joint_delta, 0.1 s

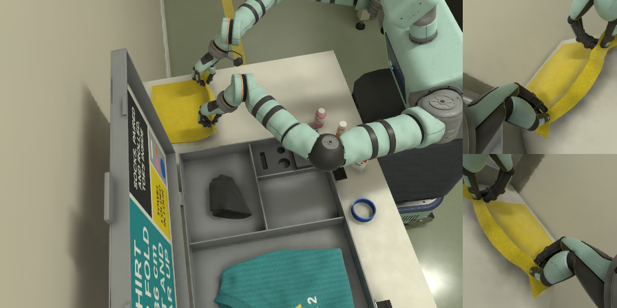R joints 102 49 -70 76 84 -72 64, 731 -107 47, 5 1 -100, 98 21 5, 3, tips 14 33 102, 17 48 105, 4 50 104. L joints 107 42 -75 76 82 -79 83, 720 60 48, 5 -1 -100, -100 7 -5, 1, tips 14 -34 103, 17 -48 105, 3 -47 104. Torso joints 97. Base. Camera 639 753 1024, 2 -51 -86, -99 8 -7

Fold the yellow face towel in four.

R497534502558498489530497t500511496i500491497m500496498 L507511498545501477542499t502485494i500512495m500505498 B500500500
